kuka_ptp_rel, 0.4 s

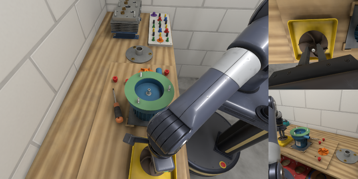R joints -70 57 53 0 70 -150, 265 562 93, 0 0 -100, 64 -77 0, 24. Torso joints 518. Base. Camera 262 693 596, 33 -52 -78, -85 -53 0

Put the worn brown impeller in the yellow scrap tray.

PTP_REL {A1 0.11, A2 1.95, A3 0.72, A4 0.00, A5 -2.66, A6 -0.11}
GRIP(0.0)
